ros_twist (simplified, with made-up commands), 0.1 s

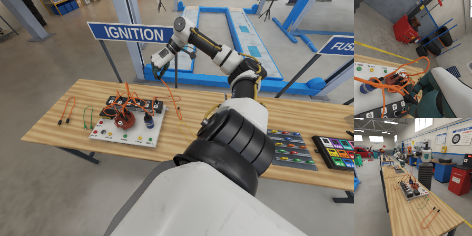R 435 -421 353, 29 11 -95, 21 96 18, 3, tips 14 34 124, 16 59 125, 7 45 62, -10 43 56, -22 42 51. Base. Head -52 55. Camera 35 -63 736, 35 -45 -82, -79 -61 0

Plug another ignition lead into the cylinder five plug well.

twist: {linear: {x: 0.063, y: -0.021, z: 0.223}, angular: {x: 0.58, y: 0.23, z: -0.66}}
gripper: {position: 0.000}
thumb: {thumb_x: 0.000, thumb_y: 0.000, thumb_z: 0.000}
index: {index_x: -0.004, index_y: 0.015, index_z: 0.000}
middle: {middle_x: 0.000, middle_y: 0.000, middle_z: 0.000}
ring: {ring_x: 0.000, ring_y: 0.000, ring_z: 0.000}
little: {little_x: 0.000, little_y: 0.000, little_z: 0.000}
cmd_vel: {linear: {x: 0.000, y: 0.000}, angular: {z: 0.00}}
head: {pan: 0.00, tilt: 0.00}
